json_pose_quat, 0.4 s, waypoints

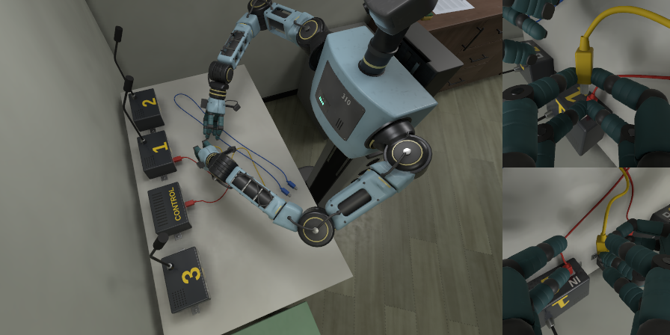R 464 -186 120, 40 52 -75, 0 82 57, 34, tips 18 -25 131, 19 25 131, -19 25 131, -19 -25 131. L 518 -130 100, 18 -74 -65, -10 64 -76, 6, tips 19 9 128, 19 -13 130, -19 -3 130, -19 5 131. Base. Camera 548 380 903, -20 -43 -88, -93 36 3
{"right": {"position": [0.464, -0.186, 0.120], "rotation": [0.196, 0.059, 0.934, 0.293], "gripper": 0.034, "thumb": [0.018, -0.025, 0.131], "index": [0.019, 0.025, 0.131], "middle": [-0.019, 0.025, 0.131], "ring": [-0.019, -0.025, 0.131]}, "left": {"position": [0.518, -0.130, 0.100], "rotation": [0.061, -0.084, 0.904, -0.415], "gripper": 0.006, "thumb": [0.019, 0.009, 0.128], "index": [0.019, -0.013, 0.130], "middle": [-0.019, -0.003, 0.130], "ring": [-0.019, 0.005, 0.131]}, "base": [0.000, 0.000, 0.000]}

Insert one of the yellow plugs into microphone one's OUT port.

{"right": {"position": [0.463, -0.186, 0.120]}, "left": {"position": [0.533, -0.158, 0.104], "rotation": [0.038, -0.024, 0.885, -0.463], "gripper": 0.000, "thumb": [0.019, -0.025, 0.100], "index": [0.019, 0.037, 0.072], "middle": [-0.019, 0.044, 0.067], "ring": [-0.019, -0.043, 0.068]}}
